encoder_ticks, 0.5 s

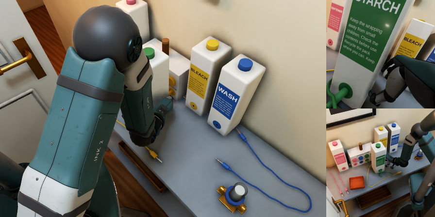R joints -50 43 135 -60 23, 363 397 71, 10 48 -87, 81 47 35, 42, tips 17 8 118, 15 86 120, 6 44 74. Torso joints 705. Base. Camera 234 -94 760, 16 58 -80, 96 -27 -1
1484,2540,3587,1369,2311,42,17,8,118,15,86,120,6,44,74,705,0,0,2048

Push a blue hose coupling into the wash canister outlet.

1462,2531,3562,1416,2264,42,17,8,118,15,87,119,6,44,74,705,0,0,2048
